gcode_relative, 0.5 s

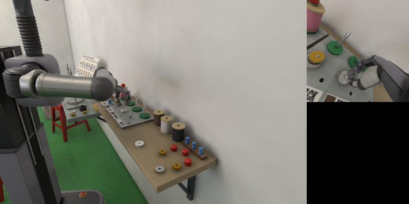R 392 135 67, 0 0 -100, 98 18 0, 23, tips 14 19 105, 20 56 106, 5 54 105, -8 36 47. Base. Camera 491 -835 462, 7 92 -38, 100 -7 -1

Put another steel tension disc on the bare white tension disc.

G91 G1 X-0.4 Y-0.1 Z-0.5 A0.0 B0.0 C0.0 S8.6
M100 (thumb) -1.6 -0.2 -0.8
